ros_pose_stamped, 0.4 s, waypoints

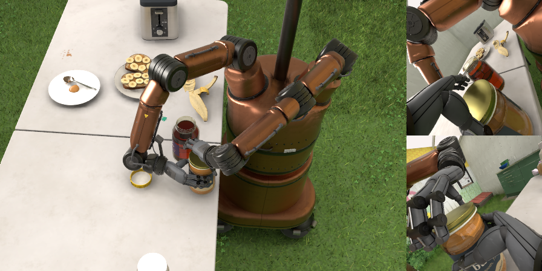R 412 -268 93, -44 88 -17, 90 45 -1, 81, tips 9 -11 103, 18 87 104, 3 87 106, -10 88 103. L 406 -267 137, -20 -10 -98, 73 65 -21, 81, tips 13 29 92, 18 -103 94, 3 -102 98, -10 -100 96. Camera 1420 -239 1399, -66 -2 -75, -6 100 3
right_pose: {position: {x: 0.4116, y: -0.2680, z: 0.0935}, orientation: {x: -0.405, y: -0.650, z: -0.337, w: 0.547}}
right_gripper: {position: 0.0806}
right_thumb: {thumb_x: 0.0093, thumb_y: -0.0107, thumb_z: 0.1026}
right_index: {index_x: 0.0180, index_y: 0.0873, index_z: 0.1044}
right_middle: {middle_x: 0.0032, middle_y: 0.0866, middle_z: 0.1059}
right_ring: {ring_x: -0.0099, ring_y: 0.0875, ring_z: 0.1031}
left_pose: {position: {x: 0.4062, y: -0.2674, z: 0.1371}, orientation: {x: -0.408, y: -0.906, z: 0.086, w: 0.072}}
left_gripper: {position: 0.0806}
left_thumb: {thumb_x: 0.0128, thumb_y: 0.0286, thumb_z: 0.0920}
left_index: {index_x: 0.0177, index_y: -0.1030, index_z: 0.0945}
left_middle: {middle_x: 0.0033, middle_y: -0.1022, middle_z: 0.0977}
left_ring: {ring_x: -0.0101, ring_y: -0.0999, ring_z: 0.0964}

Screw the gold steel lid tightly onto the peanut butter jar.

right_pose: {position: {x: 0.4113, y: -0.2681, z: 0.0943}, orientation: {x: -0.404, y: -0.652, z: -0.336, w: 0.547}}
right_gripper: {position: 0.0701}
right_thumb: {thumb_x: 0.0095, thumb_y: 0.0243, thumb_z: 0.1036}
right_index: {index_x: 0.0183, index_y: 0.0584, index_z: 0.1072}
right_middle: {middle_x: 0.0035, middle_y: 0.0608, middle_z: 0.1041}
right_ring: {ring_x: -0.0109, ring_y: 0.0755, ring_z: 0.1051}
left_pose: {position: {x: 0.4055, y: -0.2672, z: 0.1373}, orientation: {x: -0.409, y: -0.906, z: 0.086, w: 0.072}}
left_thumb: {thumb_x: 0.0058, thumb_y: 0.0286, thumb_z: 0.0890}
left_index: {index_x: 0.0176, index_y: -0.1025, index_z: 0.0961}
left_middle: {middle_x: 0.0037, middle_y: -0.1027, middle_z: 0.0975}
left_ring: {ring_x: -0.0104, ring_y: -0.1032, ring_z: 0.0945}
